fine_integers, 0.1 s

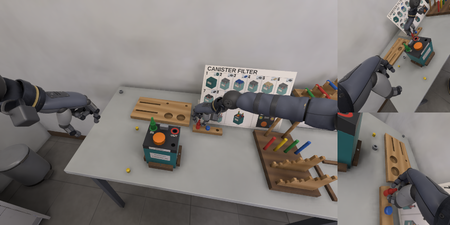R 589 -206 62, 0 0 -100, 70 71 0, 12, tips 15 28 124, 15 66 126, 6 44 74, -10 40 66, -21 39 59. L 420 200 292, 0 0 -100, -76 65 0, 28, tips 15 -17 124, 15 -77 125, 7 -44 74, -10 -40 66, -21 -39 59. Base. Head -6 46. Camera 131 -8 621, 69 -7 -72, -10 -99 0
58865,-20605,6218,-11972,-29036,21,1169,1504,2792,12428,1500,6566,12571,586,4356,7412,-975,4041,6602,-2145,3925,5949,41969,19998,29228,13166,-28506,-11,2812,1499,-1703,12423,1528,-7660,12547,660,-4370,7380,-981,-3987,6578,-2148,-3892,5924,0,0,0,-1003,7988

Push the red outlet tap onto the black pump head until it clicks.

58863,-20614,6239,-11975,-29035,21,604,1501,3198,12426,1551,5975,12566,575,4366,7424,-977,4042,6616,-2135,3930,5888,41963,20021,29223,13167,-28506,-12,2827,1484,-1704,12418,1532,-7664,12545,661,-4429,7302,-984,-3979,6575,-2128,-3895,5932,7,0,0,-1029,7984
